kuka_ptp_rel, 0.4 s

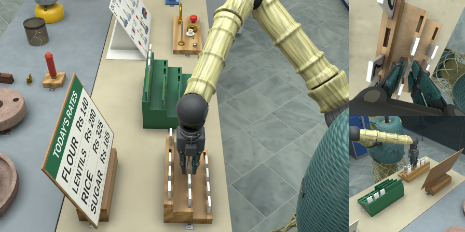R joints 130 28 65 121 -61 -70 -22, 553 8 112, -1 0 -100, -98 -20 1, 18. Torso joints 474. Camera 459 763 1027, 14 -72 -68, -98 -21 2

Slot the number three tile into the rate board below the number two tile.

PTP_REL {A1 -0.86, A2 0.03, A3 0.10, A4 0.17, A5 -0.91, A6 0.12, A7 0.49}
